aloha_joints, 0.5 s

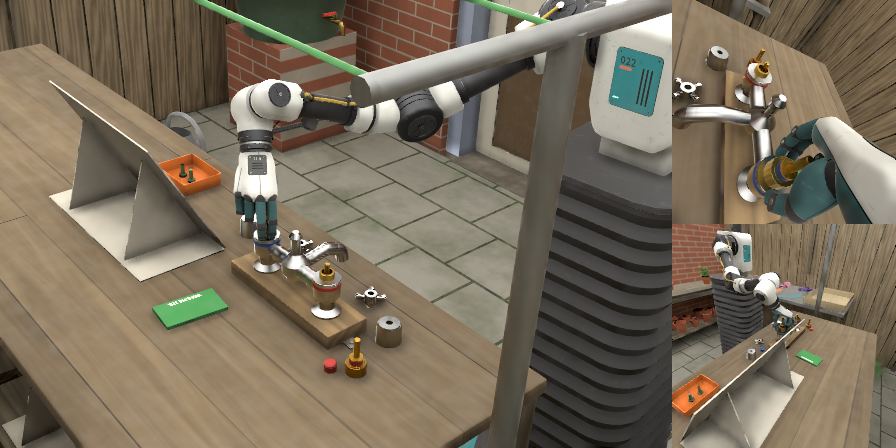R joints 49 32 57 55 -93 -62, 570 -421 118, -1 0 -100, 63 78 -1, 39, tips 15 20 124, 24 74 125, 6 74 125, -10 40 66, -21 39 59. Torso joints 400. Base. Camera 1464 645 949, -61 -60 -51, -71 70 2
[0.855, 0.556, 0.994, 0.967, -1.620, -1.082, 0.41, 0.015, 0.020, 0.124, 0.024, 0.074, 0.125, 0.006, 0.074, 0.125, -0.010, 0.040, 0.066, -0.021, 0.039, 0.059, 0.400, 0.000, 0.000, 0.000]

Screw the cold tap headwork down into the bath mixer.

[0.942, 0.539, 0.854, 0.956, -1.671, -1.241, 0.16, 0.017, 0.046, 0.118, 0.023, 0.059, 0.123, 0.006, 0.061, 0.121, -0.010, 0.040, 0.063, -0.021, 0.040, 0.057, 0.400, 0.000, 0.000, 0.000]
